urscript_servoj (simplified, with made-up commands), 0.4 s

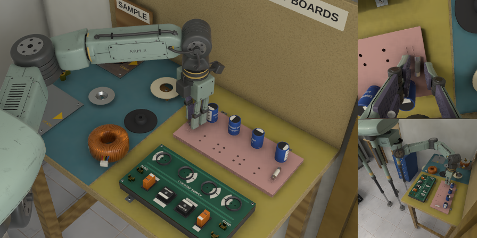R joints -32 93 84 94 -94 -96 141, 745 -141 37, 0 0 -100, 40 91 0, 23. Torso joints 604. Base. Camera -123 -556 1008, 62 33 -71, 47 -88 0
servoj([-0.5579, 1.6250, 1.4697, 1.6450, -1.6331, -1.6687, 2.4642])
rq_move(206)
set_torso([0.604])
set_base([0.000, 0.000, 0.0000])

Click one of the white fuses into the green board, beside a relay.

servoj([-0.5594, 1.6185, 1.4735, 1.6484, -1.6258, -1.6638, 2.4628])
set_base([0.000, 0.000, -0.0002])
